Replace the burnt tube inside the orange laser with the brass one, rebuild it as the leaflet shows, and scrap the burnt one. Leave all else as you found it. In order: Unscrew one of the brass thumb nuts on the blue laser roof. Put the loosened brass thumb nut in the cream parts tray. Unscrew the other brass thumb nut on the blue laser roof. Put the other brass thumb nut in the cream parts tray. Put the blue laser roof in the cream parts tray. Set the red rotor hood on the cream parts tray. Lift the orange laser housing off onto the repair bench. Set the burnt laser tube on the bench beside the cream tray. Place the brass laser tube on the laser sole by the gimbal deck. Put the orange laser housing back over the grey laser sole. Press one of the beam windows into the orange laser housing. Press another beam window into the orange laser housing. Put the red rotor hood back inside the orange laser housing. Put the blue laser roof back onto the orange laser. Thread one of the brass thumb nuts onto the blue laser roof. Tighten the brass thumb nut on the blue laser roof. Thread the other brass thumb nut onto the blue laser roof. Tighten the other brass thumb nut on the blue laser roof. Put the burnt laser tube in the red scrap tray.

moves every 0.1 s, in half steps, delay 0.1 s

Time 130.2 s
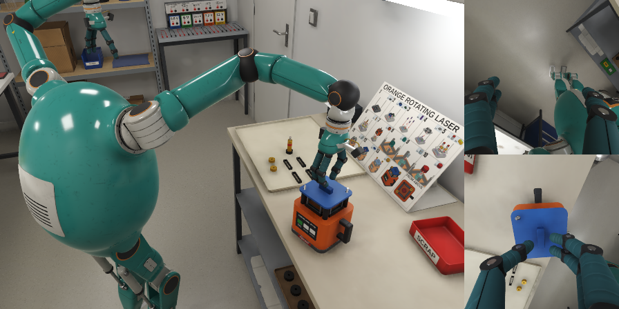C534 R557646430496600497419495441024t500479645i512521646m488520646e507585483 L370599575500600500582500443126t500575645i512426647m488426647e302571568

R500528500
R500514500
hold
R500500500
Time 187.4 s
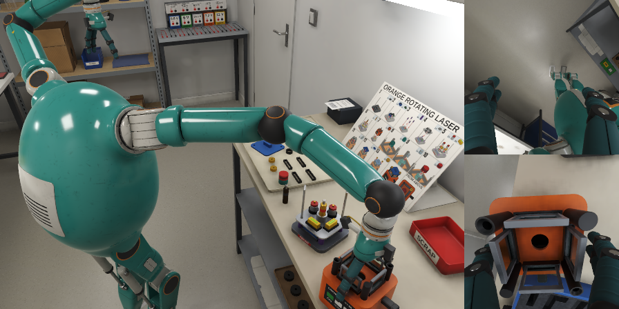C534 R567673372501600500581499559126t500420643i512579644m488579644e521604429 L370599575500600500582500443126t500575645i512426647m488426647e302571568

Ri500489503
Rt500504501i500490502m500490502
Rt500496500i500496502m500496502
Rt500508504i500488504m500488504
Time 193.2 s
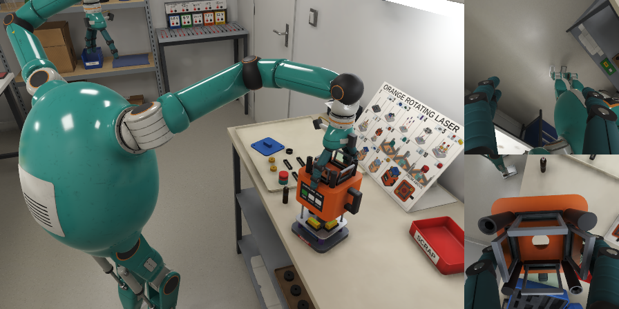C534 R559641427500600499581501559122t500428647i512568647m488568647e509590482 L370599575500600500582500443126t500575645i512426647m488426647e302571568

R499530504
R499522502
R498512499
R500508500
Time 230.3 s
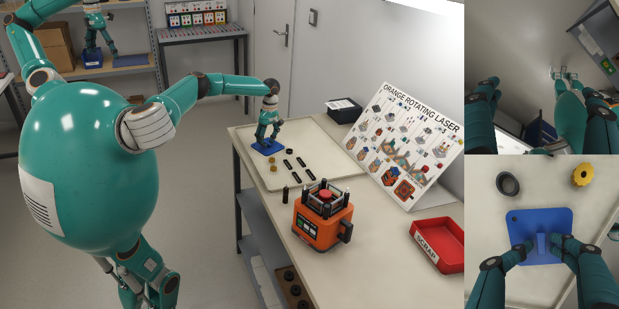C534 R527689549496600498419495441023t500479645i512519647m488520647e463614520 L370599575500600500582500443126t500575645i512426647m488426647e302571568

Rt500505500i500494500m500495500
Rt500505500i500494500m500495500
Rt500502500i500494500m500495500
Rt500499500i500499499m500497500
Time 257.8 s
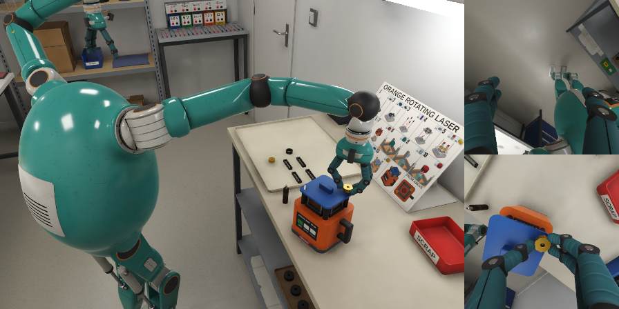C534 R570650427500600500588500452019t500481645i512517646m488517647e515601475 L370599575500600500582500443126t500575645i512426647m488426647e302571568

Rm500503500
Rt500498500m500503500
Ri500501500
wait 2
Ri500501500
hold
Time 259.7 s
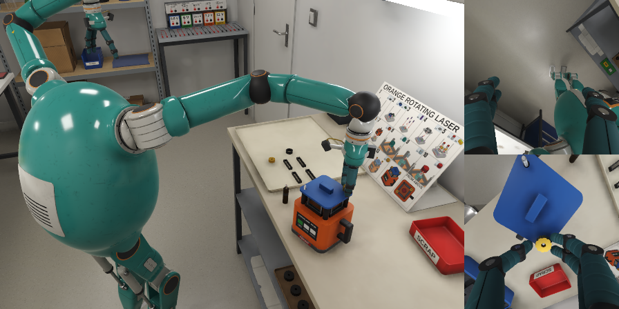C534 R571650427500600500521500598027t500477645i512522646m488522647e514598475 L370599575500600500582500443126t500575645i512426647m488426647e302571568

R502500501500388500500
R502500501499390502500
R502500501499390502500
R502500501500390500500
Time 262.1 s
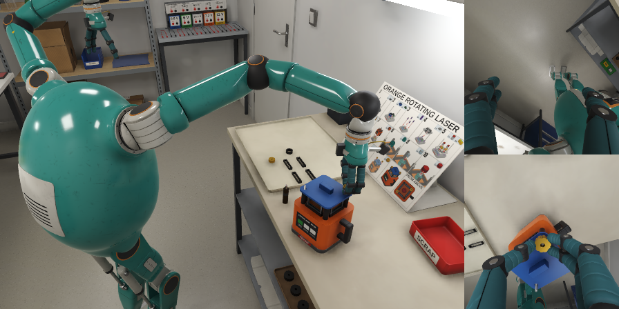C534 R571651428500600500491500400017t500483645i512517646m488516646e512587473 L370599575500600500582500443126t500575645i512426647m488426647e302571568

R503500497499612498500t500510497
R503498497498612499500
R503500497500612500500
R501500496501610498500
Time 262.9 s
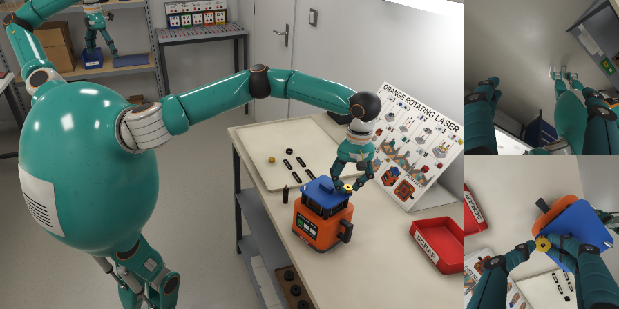C534 R571651427500600500401500517016t500483645i512517646m488516646e514594474 L370599575500600500582500443126t500575645i512426647m488426647e302571568

R499500496500612500500
R499500498500612500500
R497500497500610500500
R497500497500610500500
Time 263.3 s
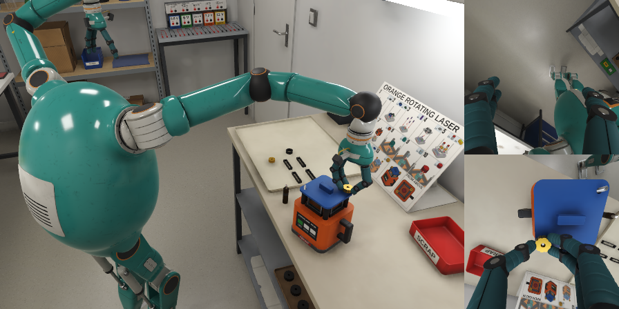C534 R571651427500600500445500584016t500483645i512517646m488516646e514596474 L370599575500600500582500443126t500575645i512426647m488426647e302571568

R498500499500612500500
R498500499500612500500
R498500499501610498500
R498500499499610498500
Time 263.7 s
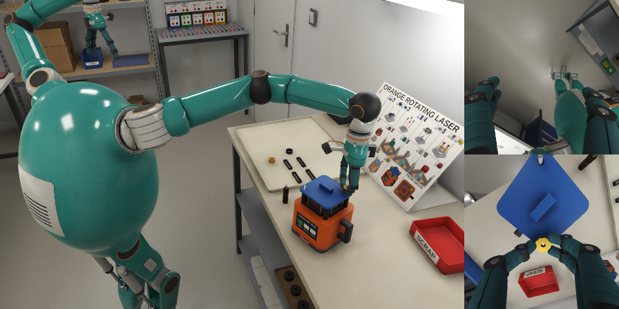C534 R571651426500600500524500597016t500484645i512517646m488517646e515598474 L370599575500600500582500443126t500575645i512426647m488426647e302571568

R498500501500612500500
R499500502500612500500
R499500502500610500500
R499500502500610500500
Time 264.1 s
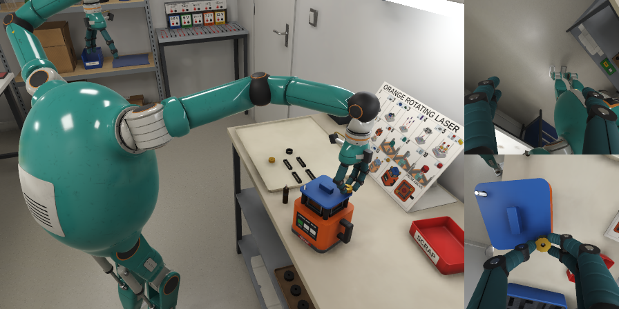C534 R570651427500600500587500549016t500483645i512517646m488516646e515600475 L370599575500600500582500443126t500575645i512426647m488426647e302571568

R500500500501612498500
R502500501501612498500
R502500501500604500500t500507497i500495499m500494498
R502498501500566500500t500502499i500498499m500498499
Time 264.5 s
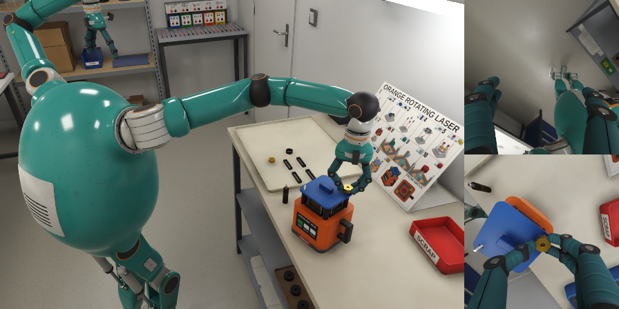C534 R570651427500600500595500470016t500483645i512517646m488516646e515601476 L370599575500600500582500443126t500575645i512426647m488426647e302571568

Rt500499500i500501500m500501500
Rt500498500i500503500m500503500
Rt500498500i500504500m500504500
R500500500500500500500t500498500i500504500m500504500
Ri500502500
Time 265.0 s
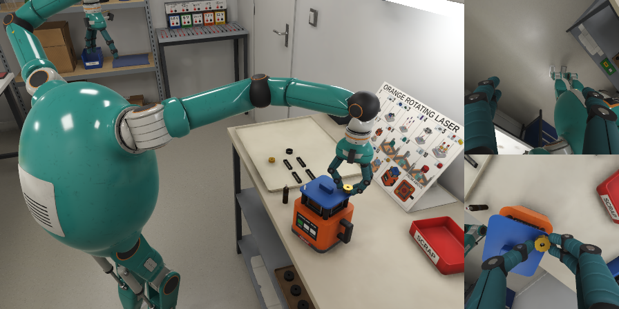C534 R570650427500600500588500452021t500480646i512519646m488518646e515601475 L370599575500600500582500443126t500575645i512426647m488426647e302571568

Rt500498500i500500501
hold
Ri500500501
Rt500499500i500501500
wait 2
R501500498500454500500m500501500
R499500498500408500500
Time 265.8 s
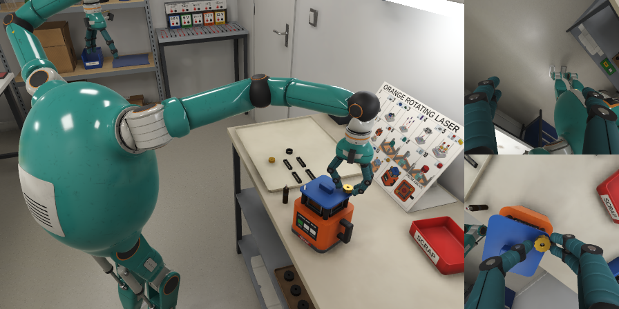C534 R570651427500600500588500452027t500477646i512522647m488521646e515601475 L370599575500600500582500443126t500575645i512426647m488426647e302571568

R499500498500392500500
R501500498500390500500
R501500498499390502500
R502500501499388502500
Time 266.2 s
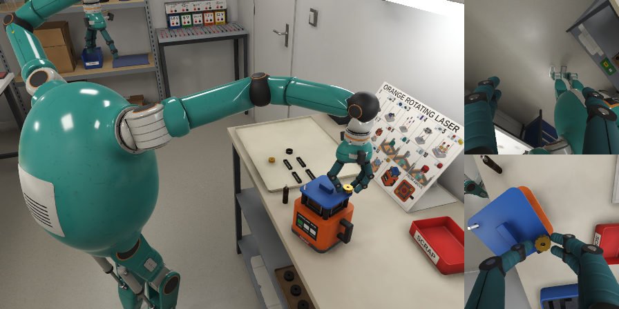C534 R570651427501600500597499523027t500477646i512522647m488522646e515600475 L370599575500600500582500443126t500575645i512426647m488426647e302571568

R502500501500388500500
R501500498500390500500
R501500498500390500500
R502500501499388502500
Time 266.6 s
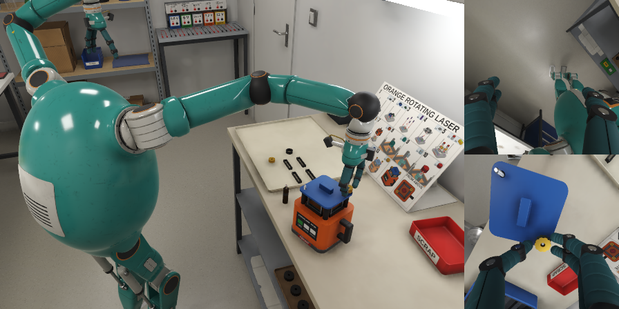C534 R570651427500600500550500587027t500477646i512522647m488522646e514598475 L370599575500600500582500443126t500575645i512426647m488426647e302571568

R502500501499388502500
R502500501500390500500
R502500501500390500500
R502500501500390500500
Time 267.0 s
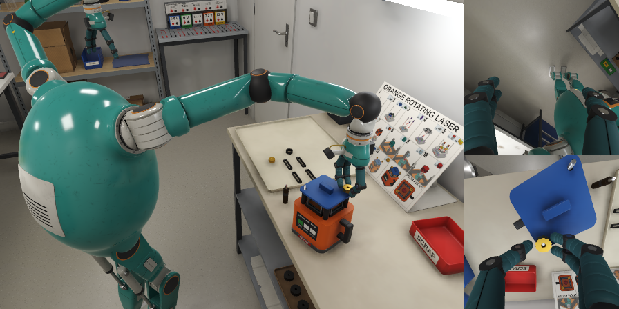C534 R571651427500600500470500595027t500477646i512522647m488522646e514597474 L370599575500600500582500443126t500575645i512426647m488426647e302571568

R502500501500388500500
R501500502500388500500
R499500502500390500500
R499500502500390500500
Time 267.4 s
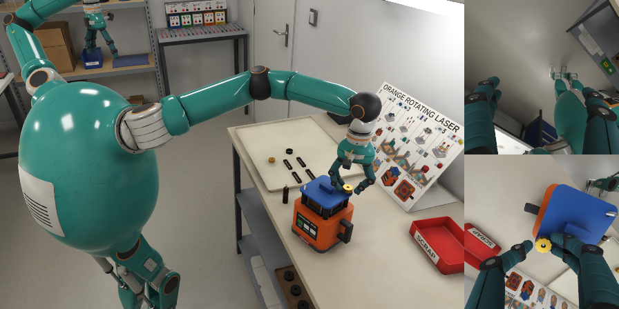C534 R571651427500600500410500543027t500477646i512522647m488522646e514594474 L370599575500600500582500443126t500575645i512426647m488426647e302571568

R500500500498390501500
R499500502498388499500e499496502
R499500502500388500500
R499500502499390502500
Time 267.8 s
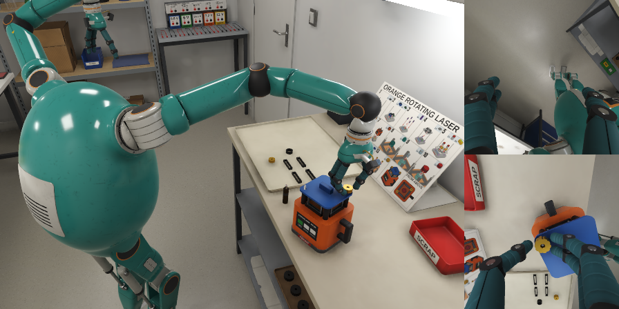C534 R571651427500600500407500463027t500477646i512522647m488522646e514592474 L370599575500600500582500443126t500575645i512426647m488426647e302571568

R499500502499390502500
R499500502500390500500
R498500499500388500500
R498500499500388500500t500505500i500496500m500497500
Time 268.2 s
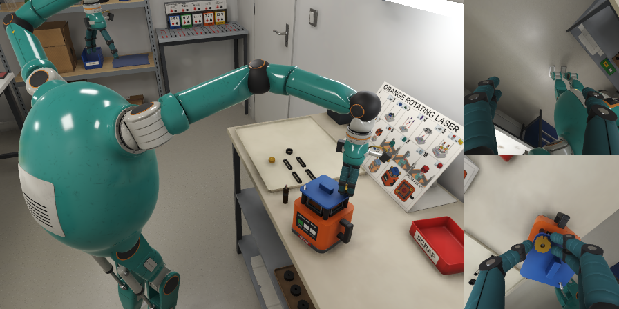C534 R571651427500600500463500407027t500477646i512522647m488522646e513590474 L370599575500600500582500443126t500575645i512426647m488426647e302571568

R498500499500390500500t500506500i500495500m500496500
R498500499499398502500m500496500
R498500499499434502500t500500499i500496500m500496500
R501500498500482500500t500502499i500499500m500501500
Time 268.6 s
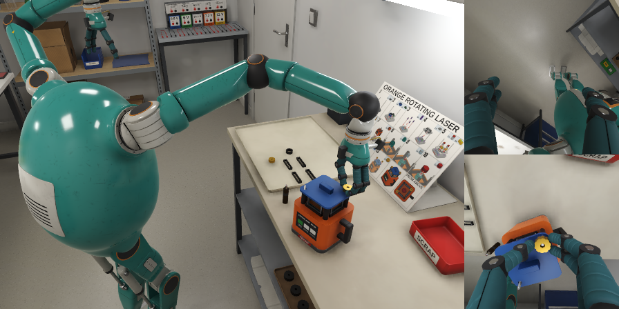C534 R571651428500600500541500409020t500481646i512518647m488519646e512586473 L370599575500600500582500443126t500575645i512426647m488426647e302571568

R501500498500542500500t500506498i500497499m500498499
R500500500500588500500t500511497i500495498m500496499
R502500501501608498500t500512496i500493497m500494498
R502500499501610498500t500512496i500492497m500494498
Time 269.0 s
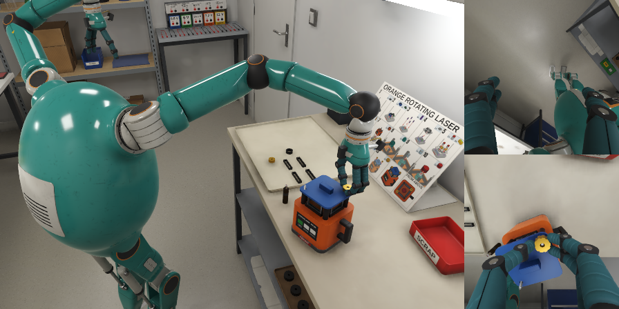C534 R570651428500600500521500402018t500482646i512517646m488517646e512587473 L370599575500600500582500443126t500575645i512426647m488426647e302571568

R502500499500610500500t500511496
R503500497500612500500
R503498497500612500500
R501498496500610500500
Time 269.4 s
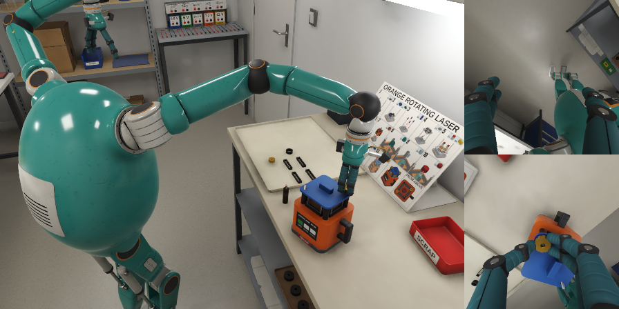C534 R571651428500600500443500418016t500483645i512516646m488517646e513590474 L370599575500600500582500443126t500575645i512426647m488426647e302571568

R501500496498610499500
R501500496498612499500
R501498496501612498500
R499498496501612498500
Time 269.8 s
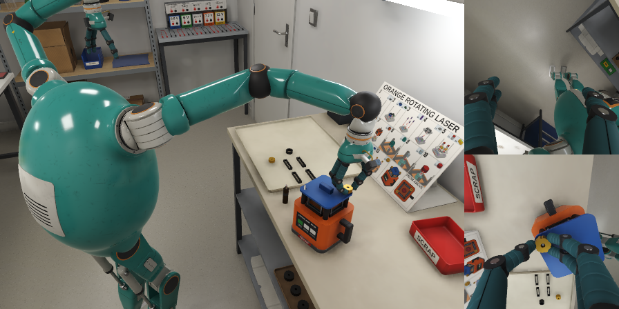C534 R571651427500600500401500486016t500483645i512516646m488517646e514594474 L370599575500600500582500443126t500575645i512426647m488426647e302571568

R499500496500612500500
R499500498500610500500
R499498498500610500500
R499498498500612500500
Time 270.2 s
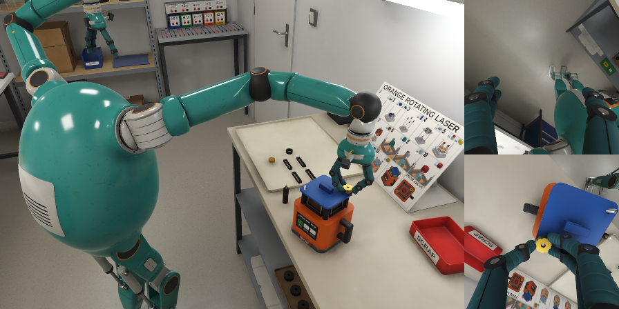C534 R571651427500600500422500563016t500484645i512517646m488517646e514596474 L370599575500600500582500443126t500575645i512426647m488426647e302571568

R499500498500612500500
R498498499501610498500
R498498499501610498500
R498500499500610500500
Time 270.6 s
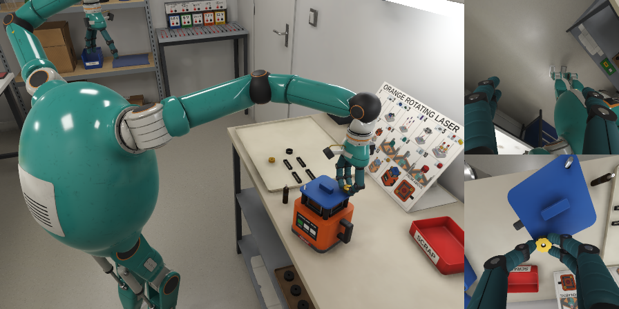C534 R571651426500600500493500600016t500484645i512517646m488517646e515598475 L370599575500600500582500443126t500575645i512426647m488426647e302571568

R498500501500612500500
R499498502500612500500
R499498502500612500500
R499500502500610500500
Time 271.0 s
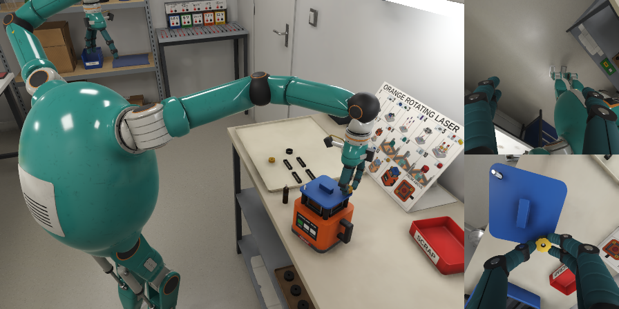C534 R570651427500600500569500573016t500484645i512517646m488517646e515600475 L370599575500600500582500443126t500575645i512426647m488426647e302571568

R499500502501610498500
R502498501501612498500
R502498501500612500500
R502500501500604500500t500508497i500494498m500495499
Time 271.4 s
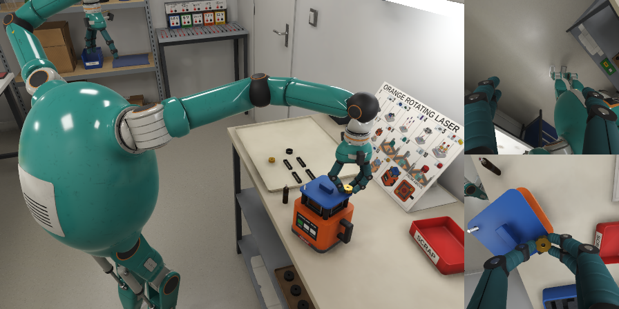C534 R570651427500600500600500499016t500483645i512517646m488517646e515601476 L370599575500600500582500443126t500575645i512426647m488426647e302571568

R502498501500564500500t500503499i500498499m500499499
R501498498500524500500t500499500i500501500m500501500
Rt500498500i500503500m500503500
Rt500497499i500504500m500504500
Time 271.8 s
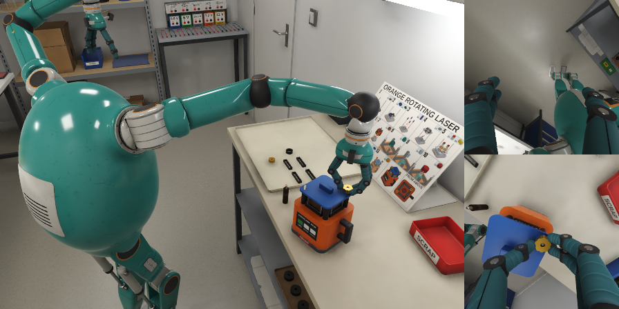C534 R570651427500600500588500452018t500482646i512517646m488517646e515601475 L370599575500600500582500443126t500575645i512426647m488426647e302571568

R500500500i500504500
Rm500501500
Rt500498500i500501500
Rm500500501
Rm500501501
Rt500499500
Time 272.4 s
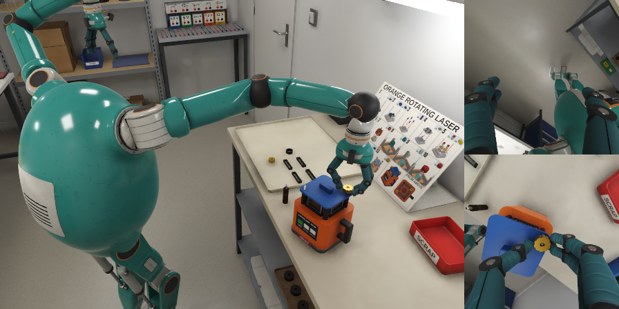C534 R570651427500600500588500452026t500478645i512522646m488521647e515601475 L370599575500600500582500443126t500575645i512426647m488426647e302571568

Rm500501500
hold
R500500500500492500500
R500500500500456500500
R501500498500416500500
R501500498500398500500
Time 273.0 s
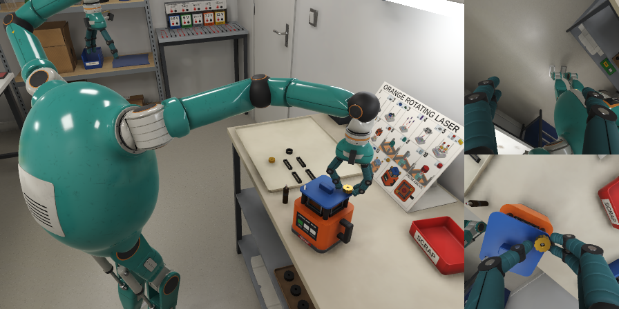C534 R570651427500600500593500464027t500477645i512522646m488522646e515601475 L370599575500600500582500443126t500575645i512426647m488426647e302571568

R501500498500394500500
R501500498500392500500
R501500498500392500500
R501500498499392502500
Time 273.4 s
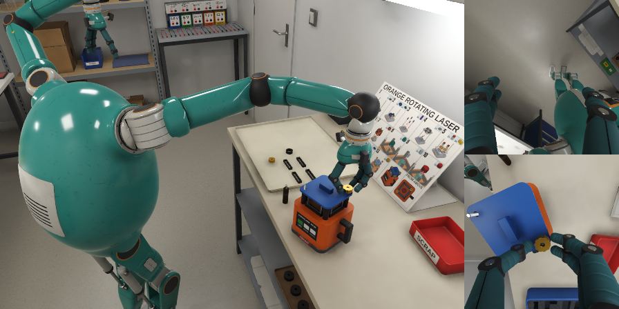C534 R570651427500600500592499540027t500477645i512522646m488522646e515600475 L370599575500600500582500443126t500575645i512426647m488426647e302571568

R500500500499392502500
R502500501500392500500
R502500501500392500500
R502500499500392500500
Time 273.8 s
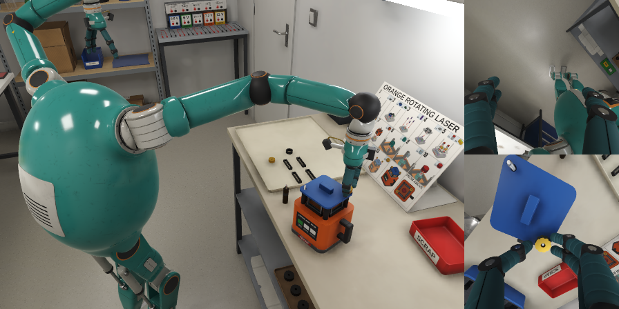C534 R571651427500600500536500593027t500477645i512522646m488522646e515598475 L370599575500600500582500443126t500575645i512426647m488426647e302571568

R502500501500392500500
R502500501500392500500
R500500500500392500500
R502500501498392499500
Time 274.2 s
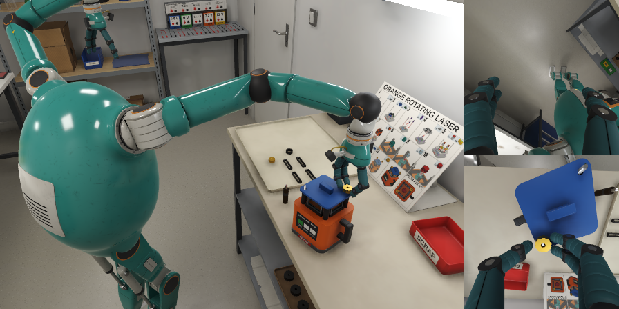C534 R571651427500600501458500591027t500477645i512522646m488522646e514597474 L370599575500600500582500443126t500575645i512426647m488426647e302571568

R501500502498394499500
R501500502499392502500
R499500502499392502500
R500500500500392500500
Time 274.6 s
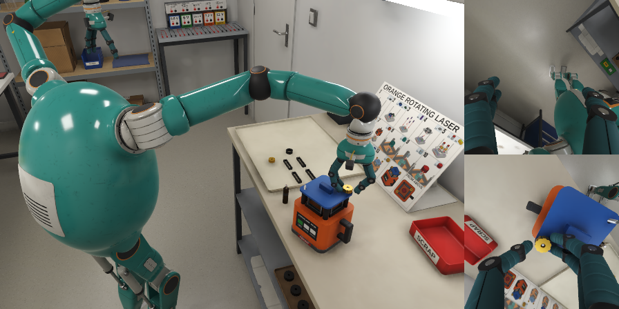C534 R571651427500600500406500533027t500477645i512522646m488522646e514595474 L370599575500600500582500443126t500575645i512426647m488426647e302571568

R499500502500394500500e498496501
R499498502500394500500
R499500502500392500500
R498500501499392502500
